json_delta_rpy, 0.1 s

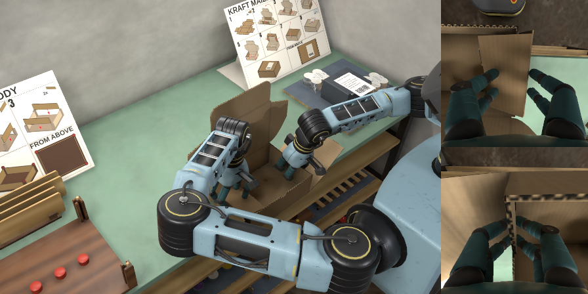R 473 -79 827, 28 1 -96, -2 100 0, 0, tips 18 -5 130, 19 7 130, -19 4 131, -19 -8 130. L 468 141 883, 0 0 -100, -3 100 0, 47, tips 19 31 131, 19 -32 131, -19 -36 131, -19 31 131. Base. Camera -136 660 1808, 57 -46 -69, -63 -78 0

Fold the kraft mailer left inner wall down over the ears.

{"left": {"position": {"x": -0.1, "y": -1.6, "z": -6.8}, "grip": 0.41, "middle": {"middle_x": 0.0, "middle_y": 2.7, "middle_z": 0.8}}}
